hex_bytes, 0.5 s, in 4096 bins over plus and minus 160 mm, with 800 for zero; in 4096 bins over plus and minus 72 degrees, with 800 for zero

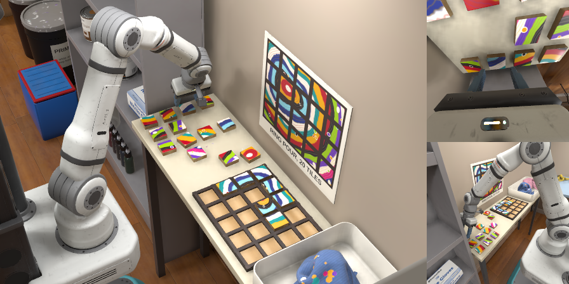R -88 1207 1511, -18 90 39, -91 0 -42, 56. Camera 2057, 0 68 74, 100 0 0

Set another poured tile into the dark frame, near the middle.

7FD7F180A8057F77FA7DC
